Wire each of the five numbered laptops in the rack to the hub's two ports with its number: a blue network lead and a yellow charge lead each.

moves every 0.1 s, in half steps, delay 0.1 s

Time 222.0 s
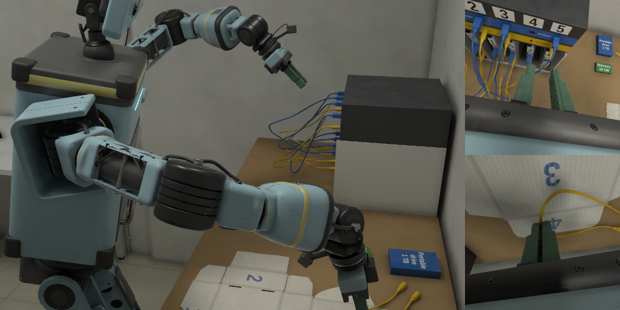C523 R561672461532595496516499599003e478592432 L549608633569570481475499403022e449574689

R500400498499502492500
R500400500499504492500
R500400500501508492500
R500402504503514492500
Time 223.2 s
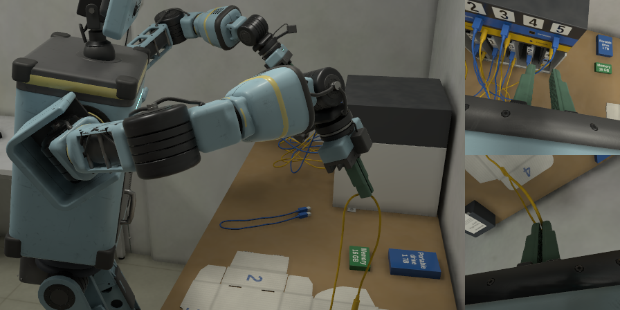C523 R558612476546588492552481583003e473570433 L549608633569570481475499403022e450574689

R488496587512526501500e529472544
R487498595512526501500
R487500601510526501500
R485500603510526501500
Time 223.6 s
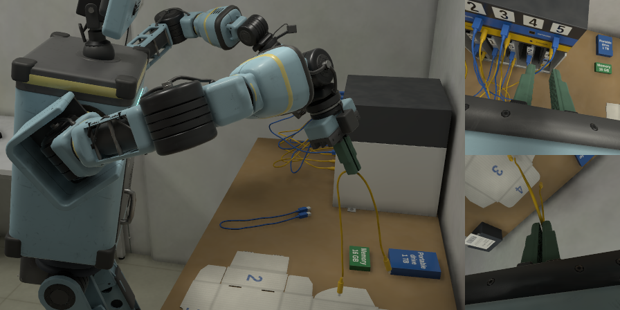C523 R556611494544589491565475572003e480565444 L549608633569570481475499403022e449574689

R485498605510526501500e535476570
R485500603510528501500e534474578
R485498603508528499500
R485498605508528499500
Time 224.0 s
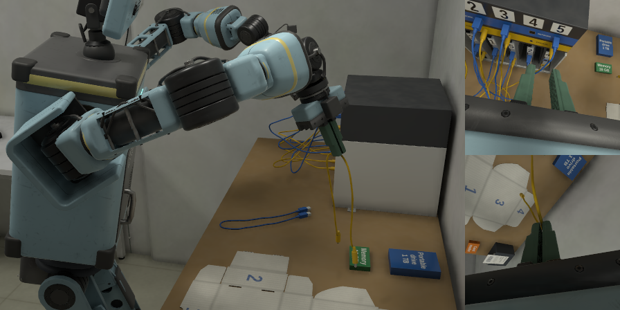C523 R552611516541591489578472555003e487561461 L550608633569570481475499403022e450574689

R485498605508526499500
R487500603506526500500e521488595
R487500597506528500500e515488599
R489498593506528500500
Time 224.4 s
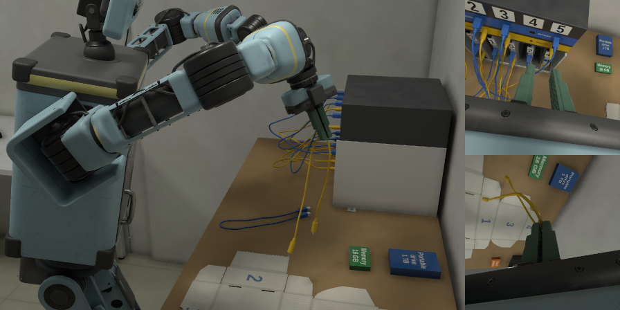C523 R549611538538591486588469537003e492558481 L550608633569570481475499403022e449574689

R490500585504528500500
R491500573504528498500
R492498563504526496500
R494500555502526496500
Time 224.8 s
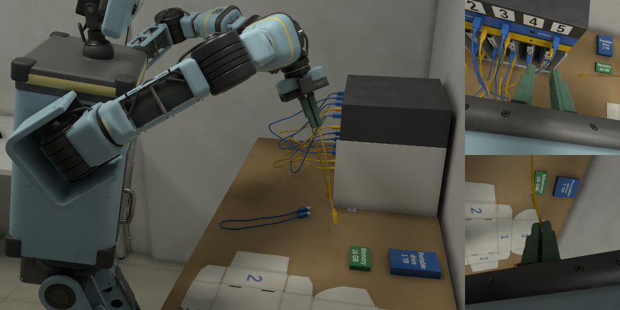C523 R547610557535592481593467515003e493559499 L550608633569570481475499403022e449574689

R495500542500526496500e493502565
R498500534500524496500
R498498524500518496500
R499498516500512498500
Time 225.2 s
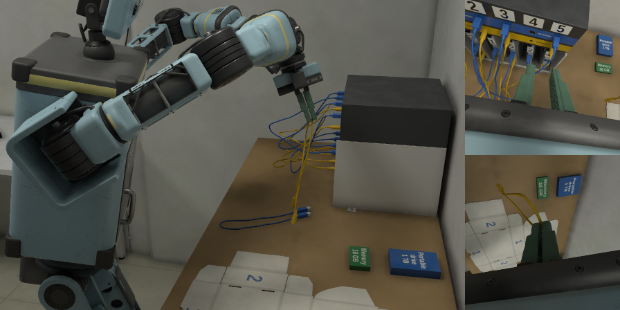C523 R546610565534591475594465498003e492560510 L550608634569570481475499403022e449574689

R500500506500506498500
hold
hold
hold
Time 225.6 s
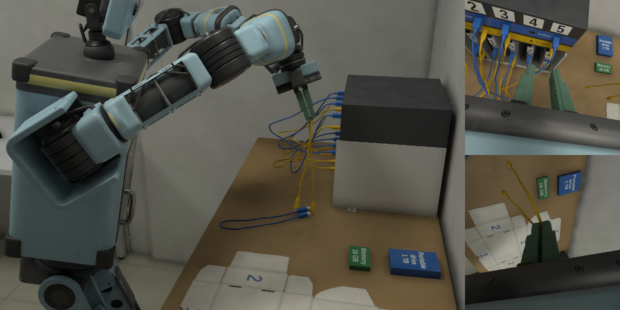C523 R546610566534590474593464496003e491561512 L549608633569570481475499403022e449574689

hold
hold
hold
R496528500
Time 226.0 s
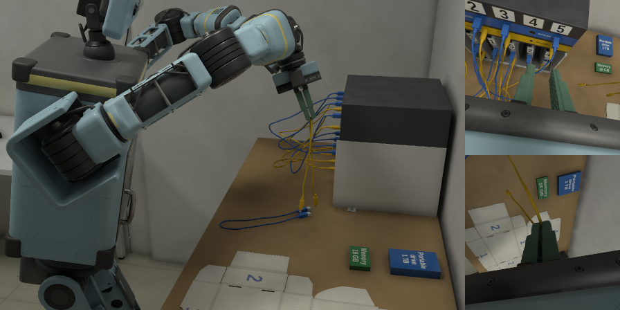C523 R546610566534590474593464496003e491561512 L549608633569570481475499403022e449574689

R494556500
R494572500
R492576501502500502500e512522495
R482584501
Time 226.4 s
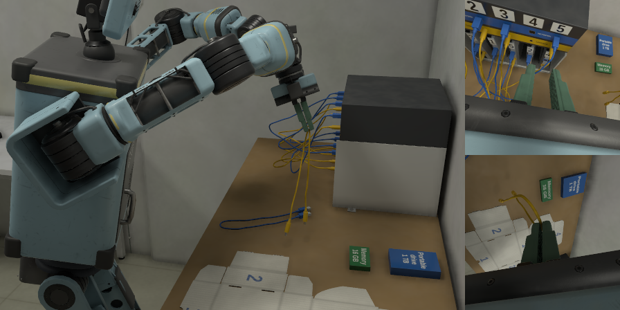C523 R545622566534590474593464496003e494566511 L550608633569570481475499403022e449574689

R470588500500500502500
R448584502
R426572503500502504500
R410562504500500506500e502504498
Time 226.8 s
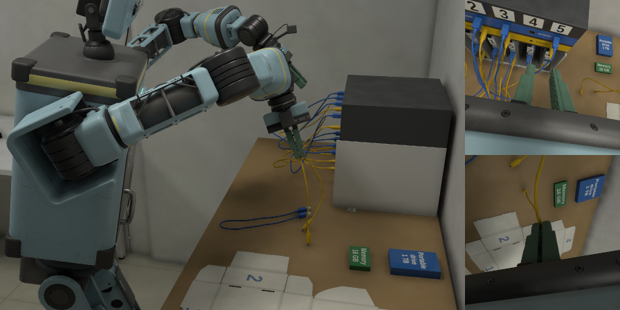C523 R536640566532591474594465496003e497571509 L550608633569570481475499403022e449574689

R402558505501500508500e500504504
R402558505501500508500e501510510
R406564505501500508500e503520514
R410568504501500508500e505526520
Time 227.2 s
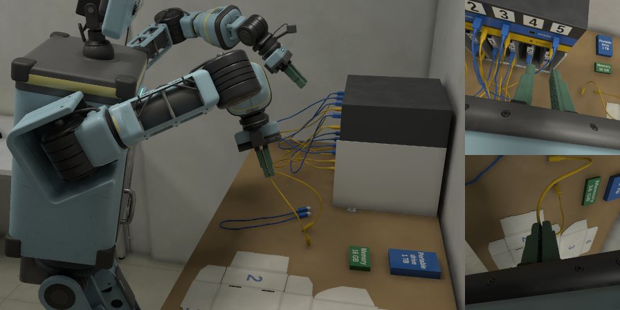C523 R514655567527593475595471495003e497573511 L549608633569570481475499403022e449574689

R412570504501500510500e506534524
R414574504501500510500e504540528
R420574506501500510500e500542532
R424584503501500512500
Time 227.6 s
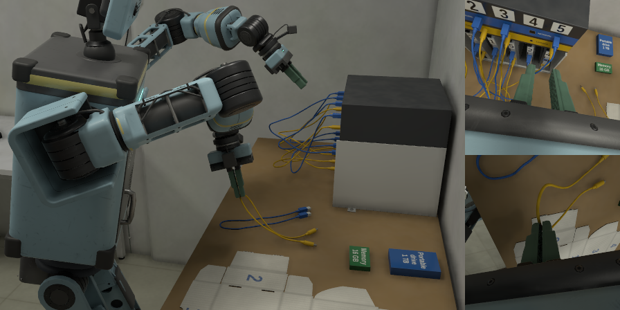C523 R498669568522594475597476495003e497581517 L549608633569569481475499403022e449574689

R432586503501500512500e508574522
R444580504501500512500e507584510
R456570503501500510500e506586502
R468556502501500508500e502574496
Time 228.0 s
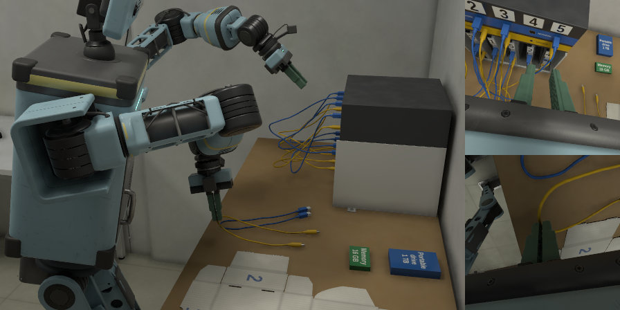C523 R484686569513596475599485495003e499597520 L550608633569570481475499403022e449574689

R472550500501500508500e500560498
R484528501
hold
hold
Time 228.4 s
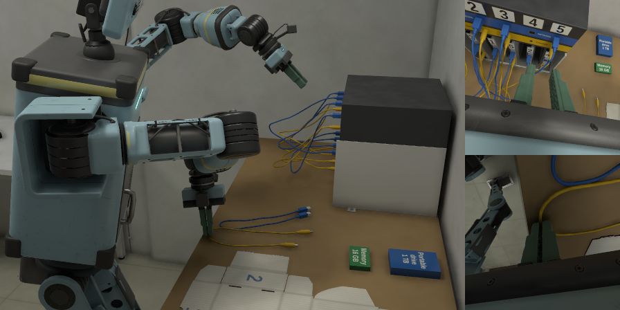C523 R479695569510596475599489495003e498605520 L550608633569570481475499403022e449574689

hold
hold
R500500500500500500519
hold
hold
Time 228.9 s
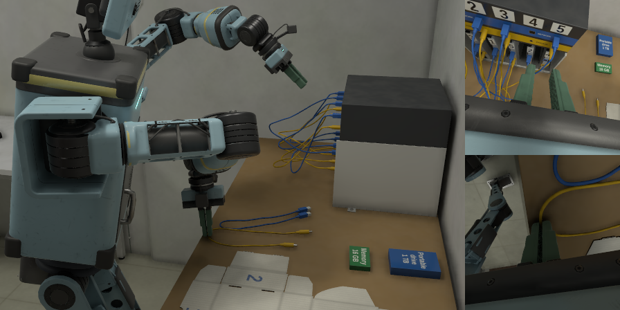C523 R479695569510596475599489495014e498605520 L549608633569570481475499403022e449574689

hold
R500494500 L500502498
R502472500 L499520482500498500500
R502446496500502500500 L495542464500494500500
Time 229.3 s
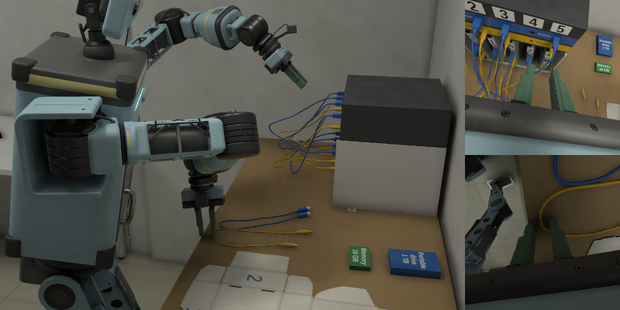C523 R479694569510596475599489495022e499603519 L549609633569570481475499403022e450574688

R504432478504508500500 L494562448500492500500
R509432455506514498500 L494574440500492500500
R511438435510520497500 L493580434500492500500
R512442421512526497500e513448397 L491578432500492500500e554508466
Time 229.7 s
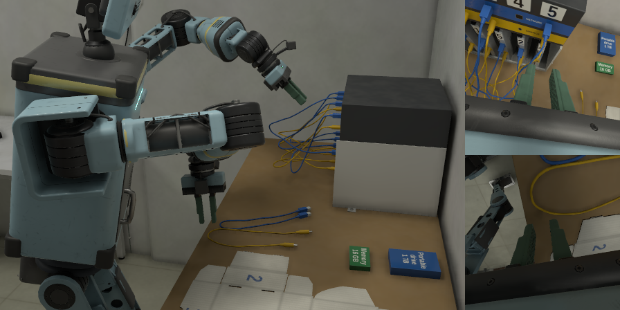C523 R480680563509597478599488488022e502594507 L548623622570570485480498402022e459576684

R514444415512528497500 L491578432500492500500e557510460
R514444415512528497500 L491578434500492500500
R514446413512528499500 L491580434500492500500
R514446413512528499500 L491578434500492500500
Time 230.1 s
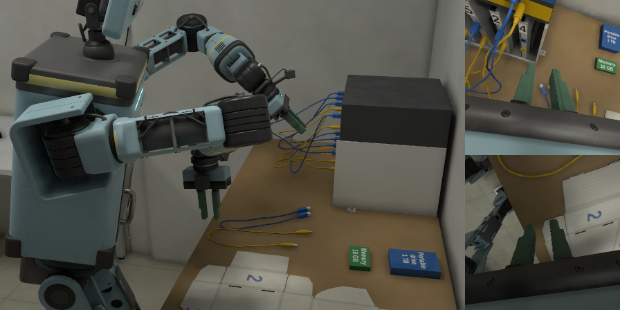C523 R484668545508599486594488467022e501584481 L546640608570570489486498401022e471580675

R516444415512528497500 L491578434500492500500e560538444
R516444417512528495500 L491576434500492500500e558540438
R518442419512530495500 L489576435500492500500e553548434
R520438420512532495500 L489578433500492500500e549554430
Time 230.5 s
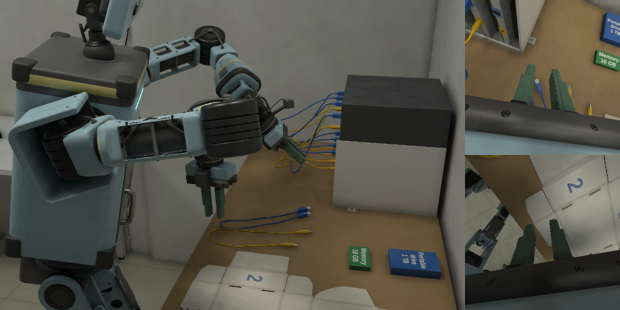C523 R487656526508600494584490447022e491578453 L545657594570571493492498400022e484590662

R523438426510532493500 L491578434500492500500e543556429
R525440434509534491500 L489580435500492500500e539560425
R528442444509534489500 L489578437500492500500e531560426
R527444450509532487500 L490576439498492500500e523560426
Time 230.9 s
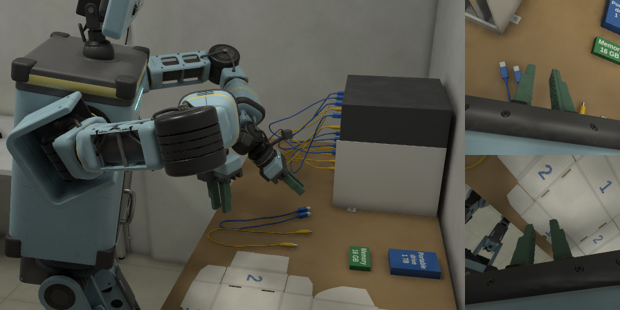C523 R492642511513599501568492427022e475575433 L543674579570571498499498400022e492602646

R522452464507526489500 L492560448498494498500
R516468475506520494500 L493546462500496500500
R509484489 L497524480
R504494498500504498500 L500506494
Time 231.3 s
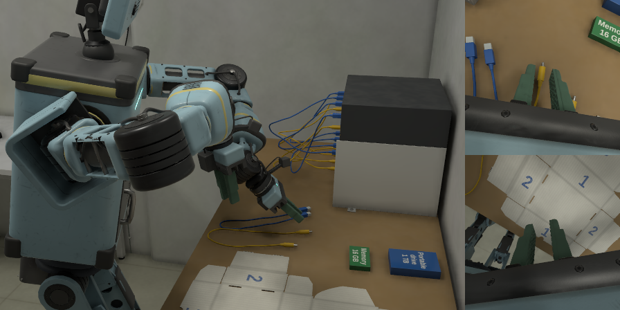C523 R496633504519598503554492416022e467575427 L541686569570571501503498400022e494611636

L500500500
R500500500
hold
hold
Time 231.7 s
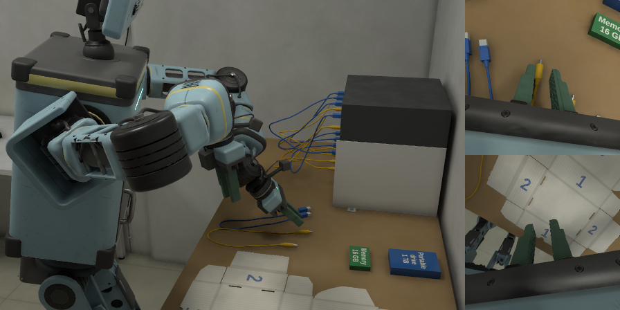C523 R497633504520598503553491416022e468575427 L541686569570571500503498400022e494611636

hold
R500500498
hold
hold
hold
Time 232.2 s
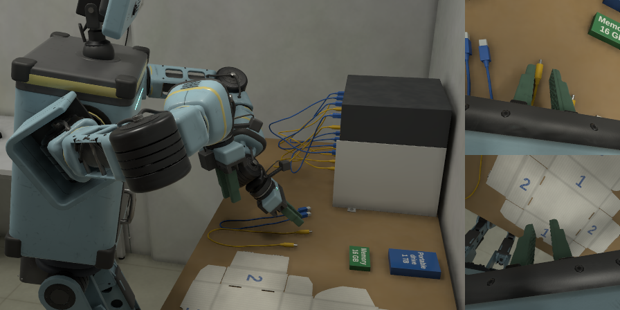C523 R497633503520598503553491416022e467575427 L541686569570571500503498400022e494611636

L510518501500498500500
L518534503500496500500
L514542503500496500500e501524484
L508534501
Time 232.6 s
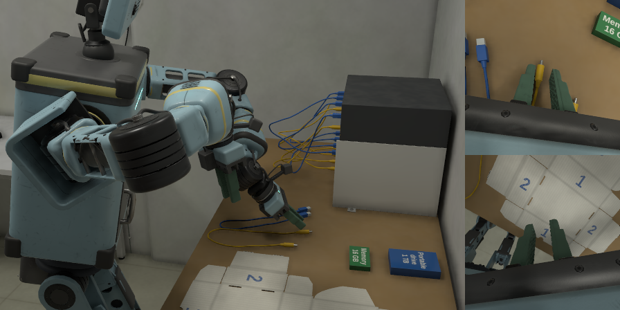C523 R497633503520598503553491416022e467575427 L544691570570571502505498400022e494614634

R500500500 L502522500
hold
hold
L500500500
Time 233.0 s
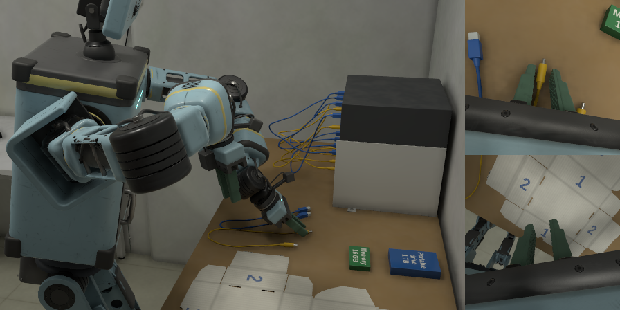C523 R497633503520598503553491416022e467575427 L544694570570571502506498400022e494616633

L500500500500500500478
hold
hold
hold
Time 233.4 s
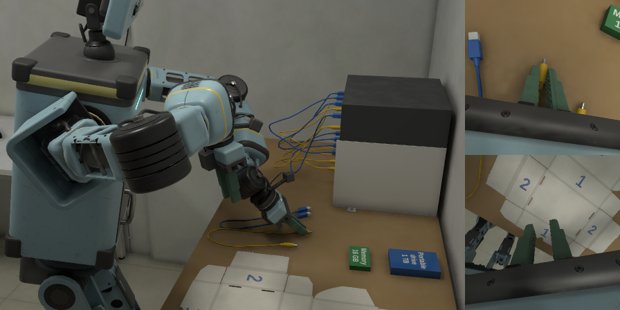C523 R497633503520598503553491416022e467575427 L544694570570571502506498400011e494616633

L500496500
L494474502
L486446505500502500500
L480420507500506500500e502442530
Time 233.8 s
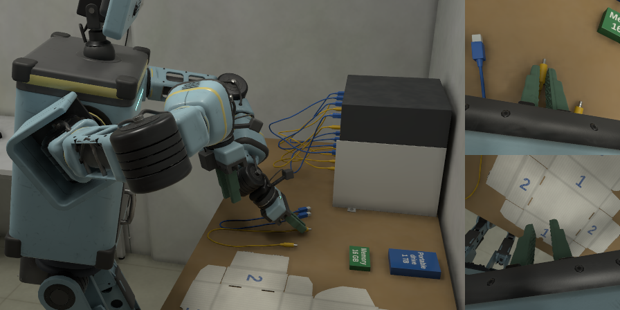C523 R497633503520598503553492416022e467575427 L543689570570571502505498400011e494613636

L475406510500506500500e498432532
L475398510500506500500e494430534
L475400510500506500500e492432535
L481406519500506500500e485434543
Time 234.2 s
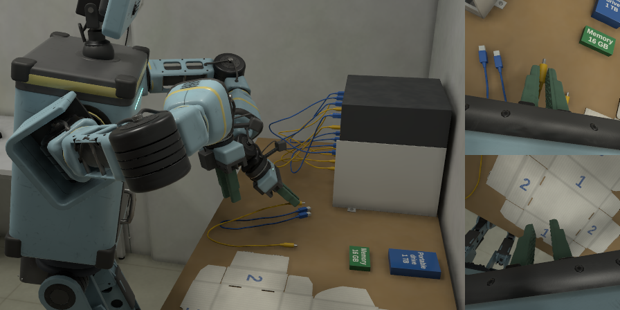C523 R497633503520598503553492416022e467575427 L537665572571571497499497400011e493598643

L490410535500508500500e476438556
L512434561500512500500e463452577
L528470582500512502500e454476589
L541490593500512500500e448490588
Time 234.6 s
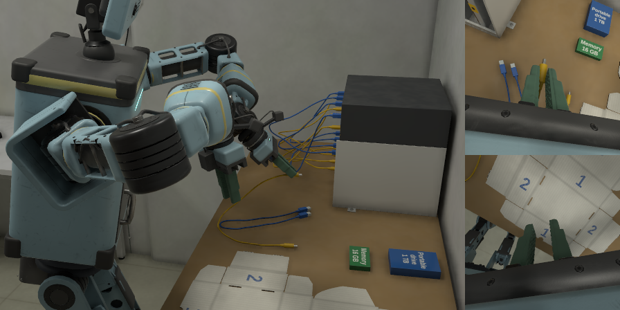C523 R497633503520598503553492416022e467576427 L539654584570571492492497400011e486588659

L545496595500512500500e444494582
R500502500 L545502595500514500500e445498572
L545502595500514500500e448498560
L547508593500512500500
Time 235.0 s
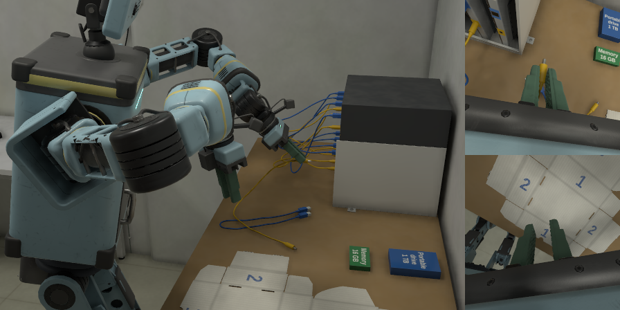C523 R497633503520598503553492416022e467575427 L549654607569570485481497402011e474588674

L546518587500510500500
L545546569500508500500
L545570547500506500500
L544582525e525538480
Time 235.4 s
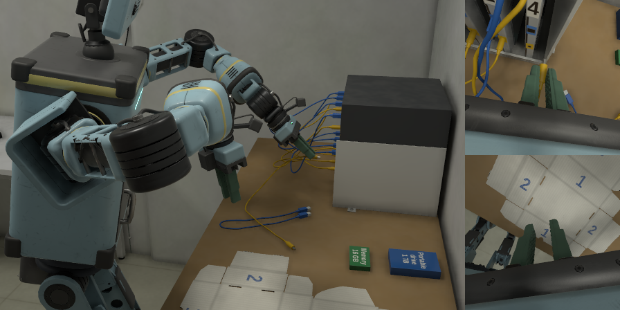C523 R497633504520598503553491416022e467575427 L558662619569570481476497403011e471592678

L539580511
L539562507502500500500
L539540507
L524516504
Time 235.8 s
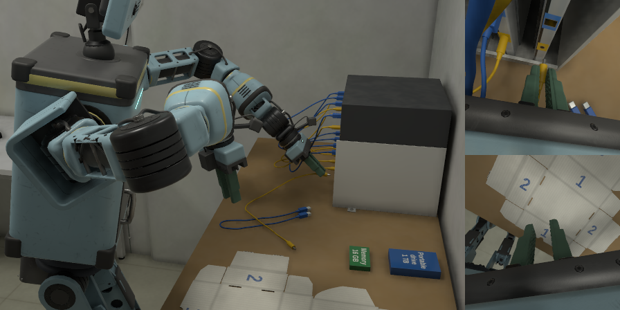C523 R497633504520598503553491416022e467575427 L567676621568570481475498403011e477599672

hold
L500500500
hold
hold
hold
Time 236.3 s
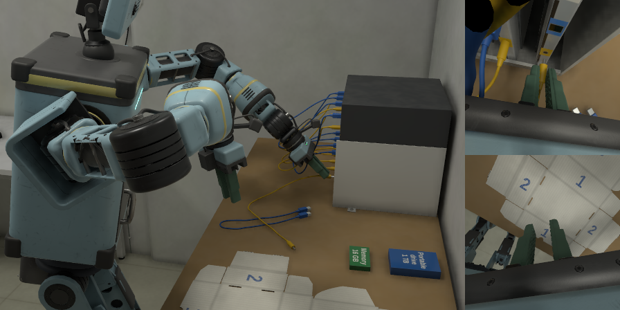C523 R497633504520598503553491416022e467575427 L568676621568570481476498403011e477599672

hold
hold
L500502500
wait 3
L504498500
L508496499500502500500
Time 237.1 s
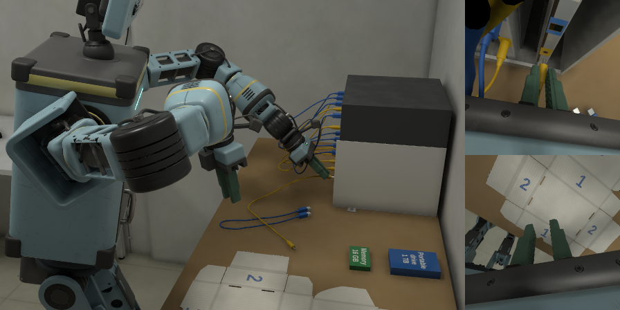C523 R497633504520598503553491416022e467575427 L568677621568570481476498403011e477600672

L512496497
L514496495
L516498495
L518498497
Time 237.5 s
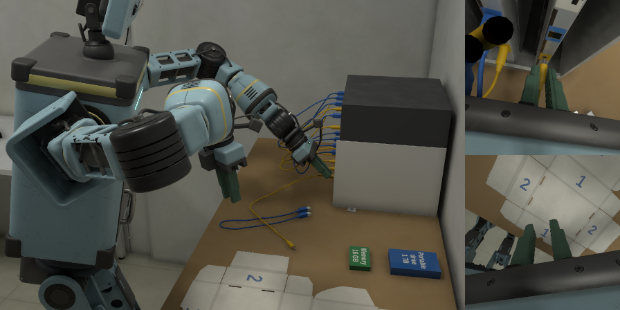C523 R497633504520598503553491416022e467575427 L570676621568570481475498403011e479599670

L522500494
L526500492
L526500492
L528500492e509512489
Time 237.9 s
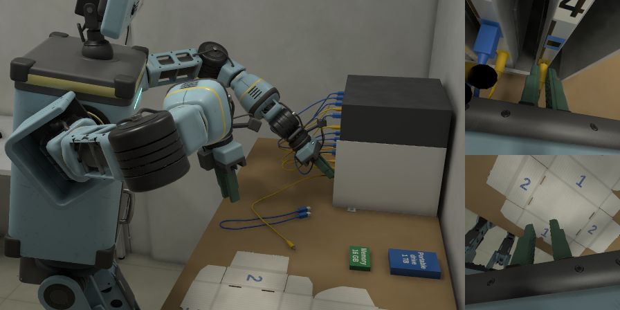C523 R496633504520598503553491416022e467575427 L573676620568571481475498403011e481598667

Le506514494
L522500494
L514500497
L506500498
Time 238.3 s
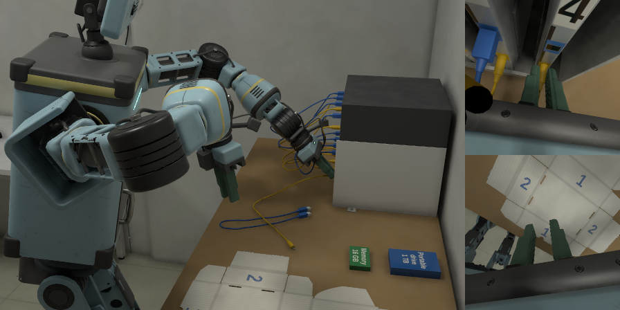C523 R496633504520598503553491416022e467575427 L573676620567572481475498403011e481599667

L504500498
hold
hold
hold
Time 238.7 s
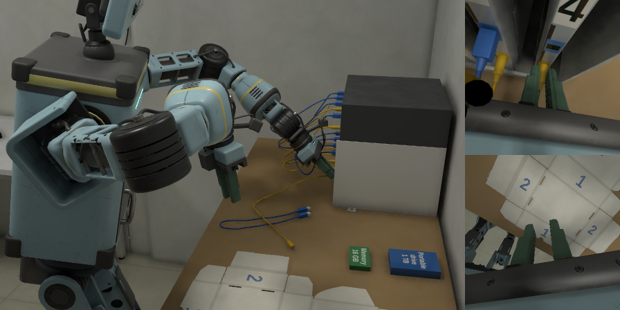C523 R496633504520598503553491416022e467575427 L573676620568571481475498403011e480600668

L504500498500500498512
hold
hold
hold
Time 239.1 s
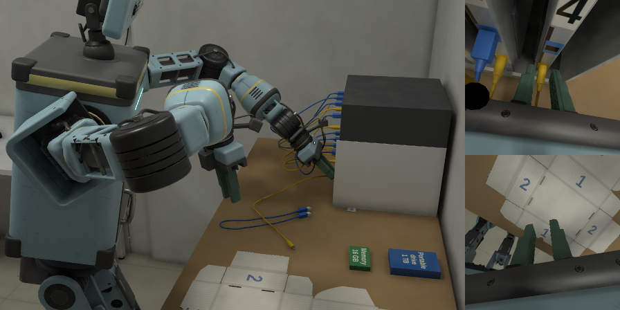C523 R497633503520598503553491416022e467575427 L573676620568571481475498403023e480600668

R500498498 L498496500
R505488492502506498500 L482486505
R513474481504516494500 L465472509
R520458469507524489500 L454470501
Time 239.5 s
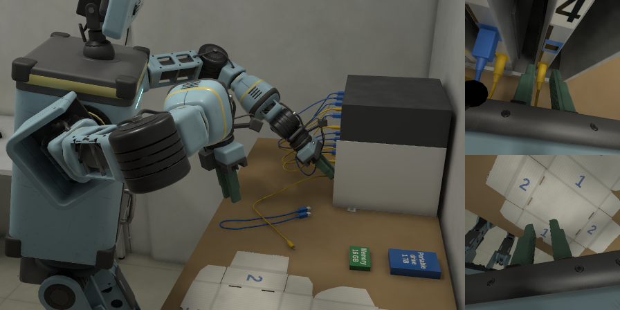C523 R498631502521598503550492414022e465575425 L571674621569570481475498403023e477599672

R525448460509530487500 L455476489
R529442456509534487500 L462488467498500500500
R529442456509534487500e461494481 L468500446498502500500
R529442454507534487500 L467512428500510500500e513510485
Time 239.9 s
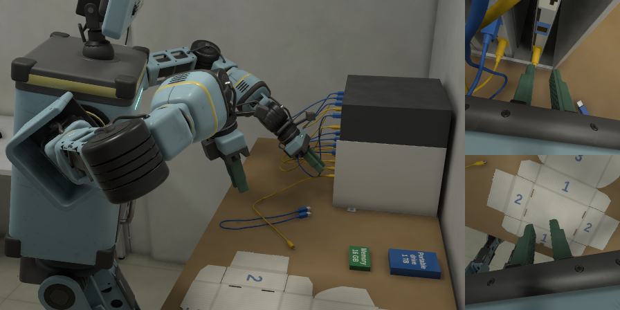C523 R503620494531595504529494405022e456576420 L562670616569570480475497403023e475599675

R527442456507532487500 L462514416500520498500e517510481
R521452462507526489500 L462516418500528498500e515508483
R518466471506520494500 L465524424500534500500e515508483
R511480485502512496500 L469520430500536500500e515502481
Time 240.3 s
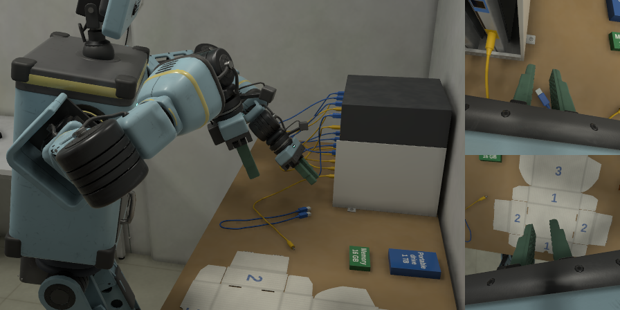C523 R508608484539592502506499400022e451576418 L553674598564569468457498410023e478601671

L467520432500536502500e517498479
L465522432500538502500e520496475
L465520432500538500500e522492470
L467518432500536500500e524488464
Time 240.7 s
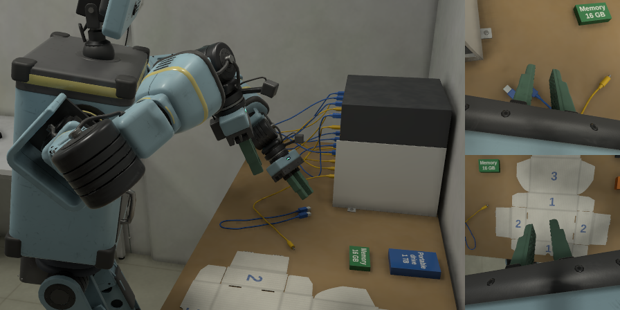C523 R509607484540592501504499400022e451575418 L547677585554570453436498423023e482600666

L467518432500536500500e527486458
L465520432500536500500e529484452
L465520434500536500500e530482446
L467516434500536500500
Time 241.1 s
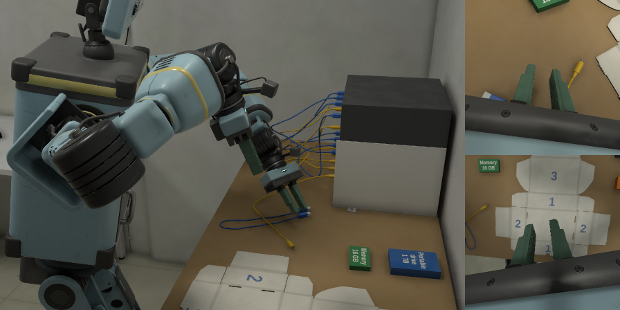C523 R509607484540592501504499400022e451575418 L539682570540569441418498442023e488597655

L466520438500536500500
L470514448500530500500
L477512462500522502500
R500500500 L488506479
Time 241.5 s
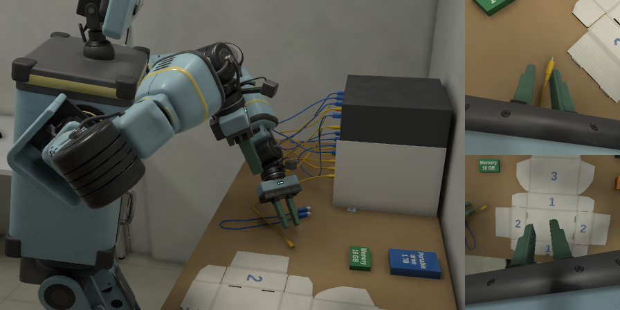C523 R509607484540592501504499400022e451575418 L533685558525569433407498463023e493594643

L495502492500504500500
L500500500
hold
L502502498
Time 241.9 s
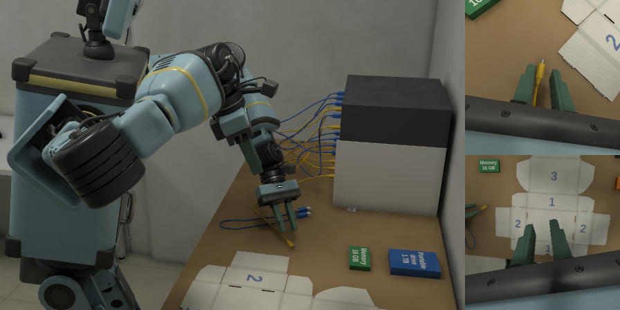C523 R509607484540592501504499400022e451575418 L532686557523569432406498466023e494594642

L503516490500502500500
L505530482500504500500
L505538484500504500500
L503536490500504500500
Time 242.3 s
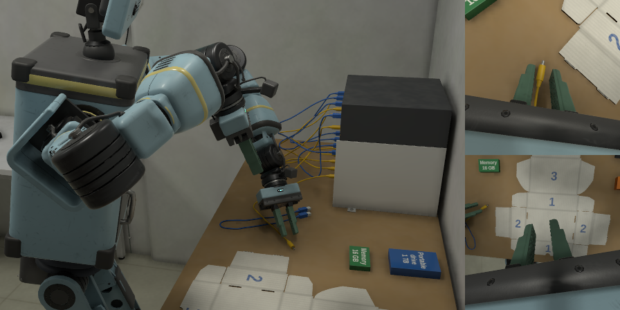C523 R509607484540592501504499400022e451575418 L533690554521570431405498468023e495598638

L502522496
hold
hold
hold
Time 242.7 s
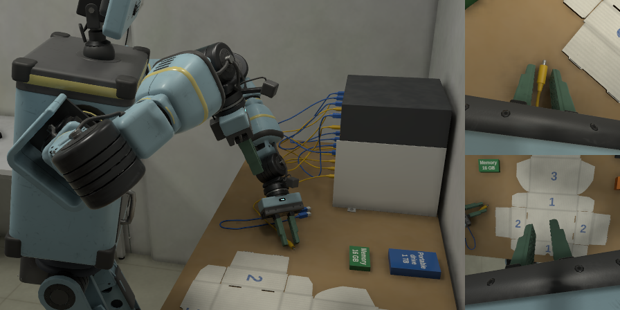C523 R509607484540592501504499400022e451575418 L533694553521569431405498469023e495600637

L500502500500500500478
hold
L500500500
hold
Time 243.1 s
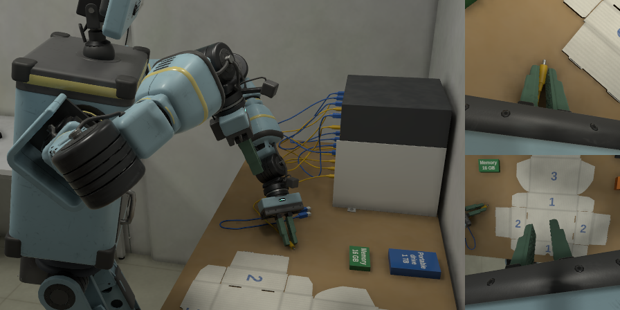C523 R509607484540592501504499400022e451575418 L533694553521569431405498470011e495601637

L500490500500494500500
L498472502500482500500
L499452508500472500500
L503436518500466502500
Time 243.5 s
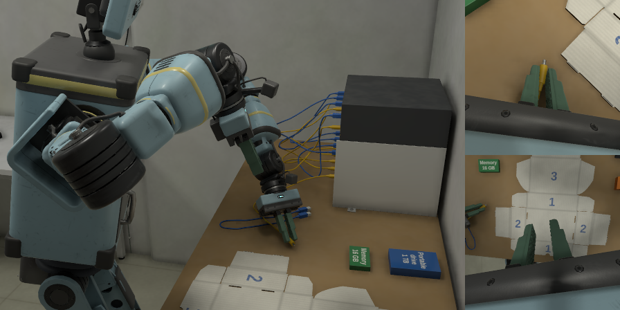C523 R509607484540592501504499400022e451575418 L533688554529570434409498459011e493601644

L513424535500464500500
L524416554500466500500
L529414568500468500500
L531414572500468500500
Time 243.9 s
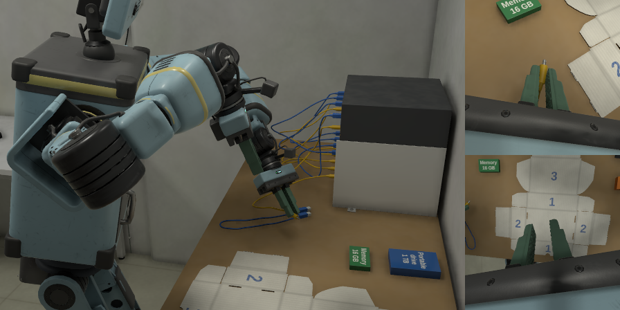C523 R509607484540592501504499400022e451575418 L537671564544570443422498437011e487595657

L531416572500468500500
L531416570500468500500e467442538
L531414572500468500500
L529414572500470500500
